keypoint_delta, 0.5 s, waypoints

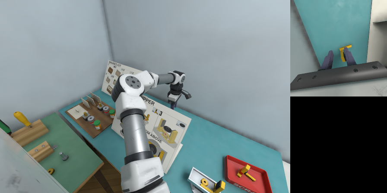R 192 520 556, 4 100 -4, -56 -1 -83, 35. Base. Camera 1477, 0 61 79, 100 0 0

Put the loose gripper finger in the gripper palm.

R463501514482501512494501505
